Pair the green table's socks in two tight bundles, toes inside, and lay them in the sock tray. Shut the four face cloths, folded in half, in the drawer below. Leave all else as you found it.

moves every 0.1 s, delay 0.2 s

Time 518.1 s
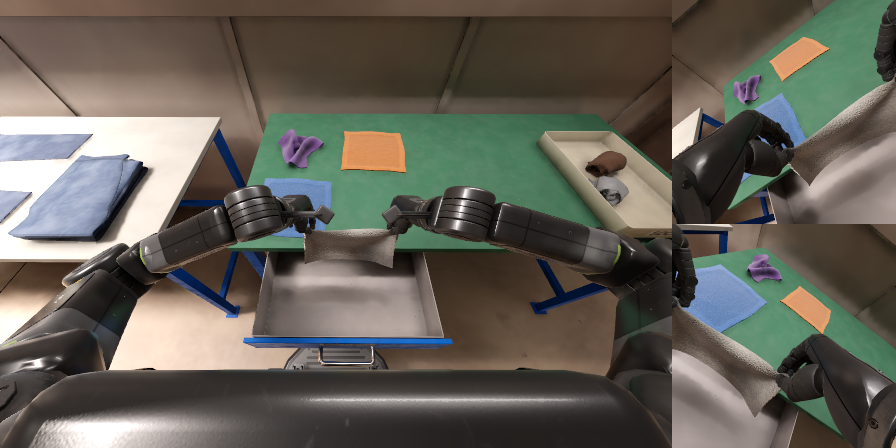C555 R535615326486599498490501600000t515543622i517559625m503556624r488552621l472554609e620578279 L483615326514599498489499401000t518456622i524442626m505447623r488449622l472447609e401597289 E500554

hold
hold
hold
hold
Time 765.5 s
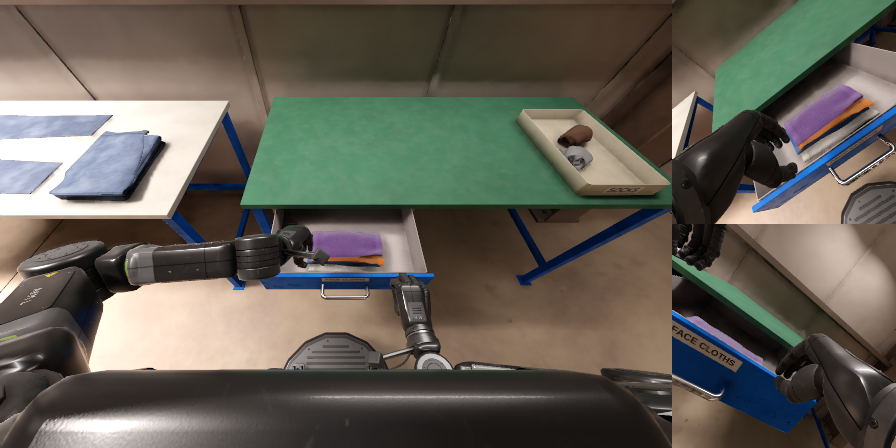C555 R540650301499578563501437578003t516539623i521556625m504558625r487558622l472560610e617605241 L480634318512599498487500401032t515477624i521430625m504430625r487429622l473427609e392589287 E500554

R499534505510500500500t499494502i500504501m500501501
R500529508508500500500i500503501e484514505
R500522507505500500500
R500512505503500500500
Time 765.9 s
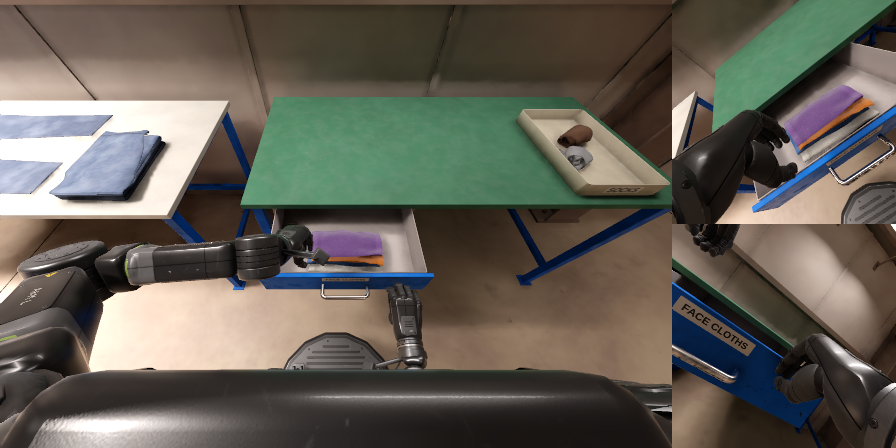C555 R540662302500567574500426567004t515538624i521557625m504558625r487558622l472560610e610612239 L481634318512599498487500401032t515477624i521430625m504430625r487429622l473427609e392589287 E500554

R500505502
hold
hold
hold
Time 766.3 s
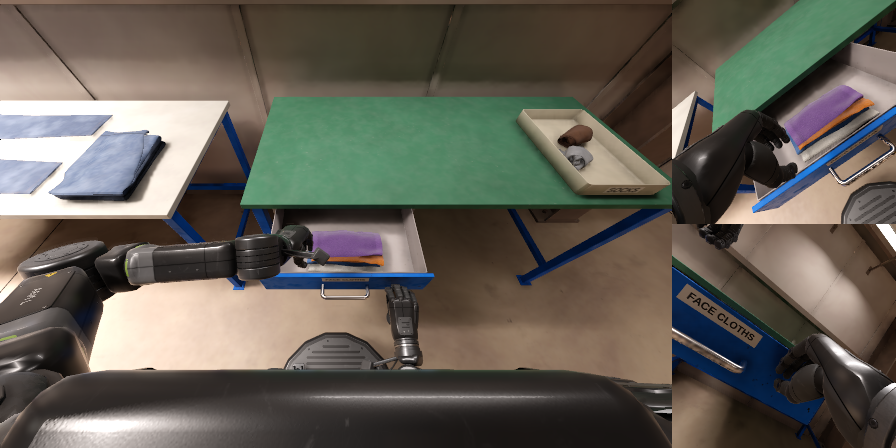C555 R540667303500564577500423564006t515537624i521557625m504558625r487558622l472560610e607614240 L481634318512599498487500401032t515477624i521430625m504430625r487429622l473427609e392589287 E500554

R500499502
R500500504
R500500506
R500500507
R500499507
R500499507500500499500
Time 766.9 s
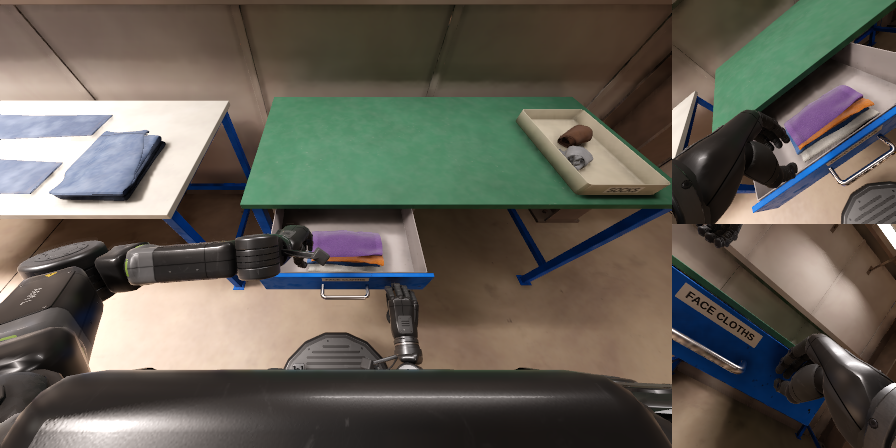C555 R540667304500564577500423564006t515537624i521557625m504558625r487558622l472560610e607614241 L481634318512599498487500401032t515477624i521430625m504430625r487429622l473427609e392589287 E500554

R500500507
R500500507
R500500507
R500500508
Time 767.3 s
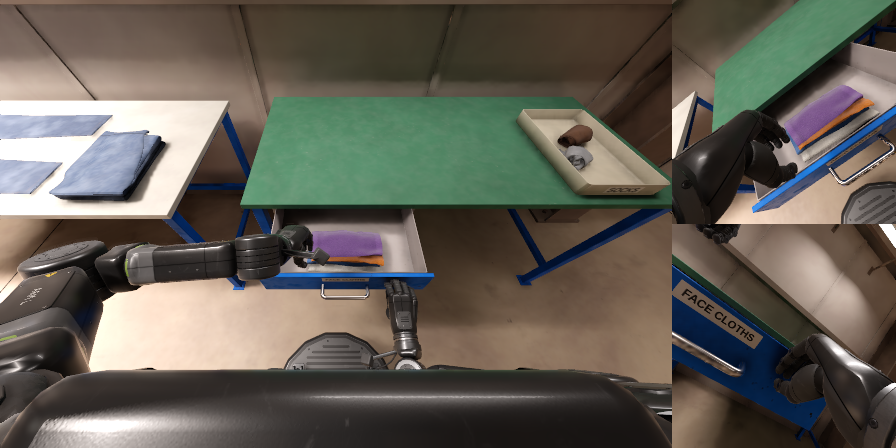C555 R540667307500564577500423564006t515537624i521557625m504557625r487558622l472560610e607615242 L481634318512599498487500401032t515477624i521430625m504430625r487429622l473427609e392589287 E500554

R500500509m500503501
R500500509
R500500509m500504502
R500500509m500505502
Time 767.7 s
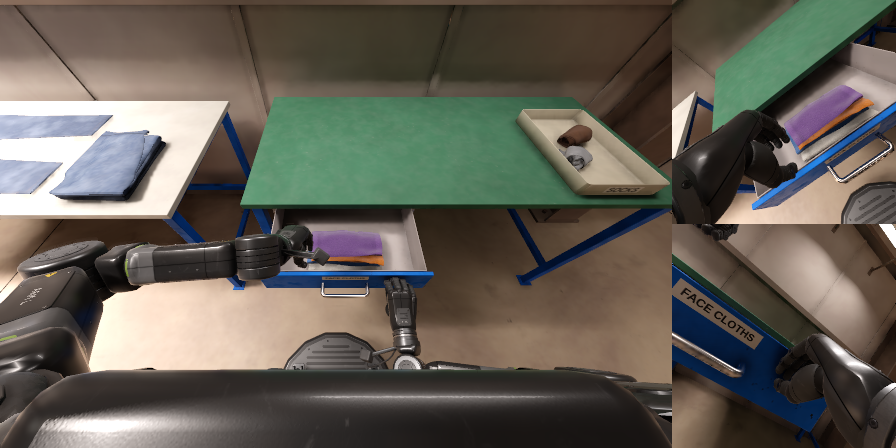C555 R540667309500564577500423564005t515536624i521557625m504555624r487558622l472560610e606615243 L481634318512599498487500401032t515477624i521430625m504430625r487429622l473427609e392589288 E500554

R500500510
R500500510m500505502
R500500509m500505502
R500500508m500506502
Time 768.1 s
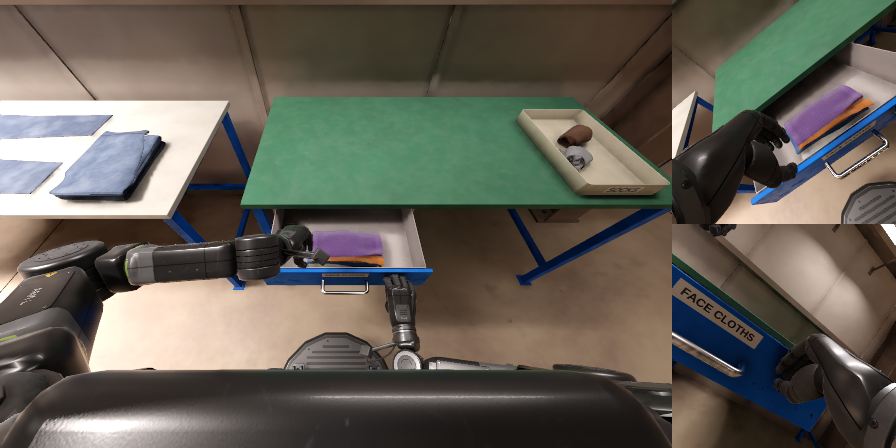C555 R540667311501564577500423564005t515536624i521557625m504555624r487558622l472560610e606615244 L481634318512599498487500401032t515477624i521430625m504430625r487429622l473427609e392589287 E500554

R500500507
R500499506
Rm499505502
hold
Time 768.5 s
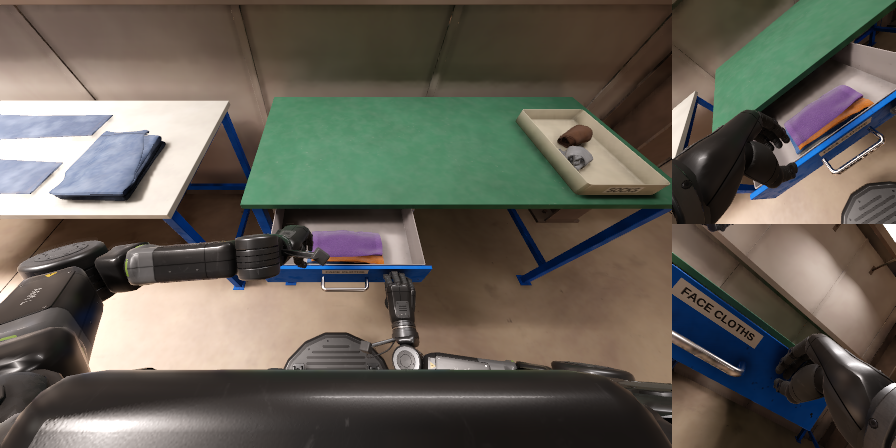C555 R540667313500564577500423564006t515536624i521557625m504557625r487558622l472560610e606615245 L481634318512599498487500401032t515477624i521430625m504430625r487429622l473427609e392589287 E500554

hold
hold
R500499507
R500499512m500506502
R500499519
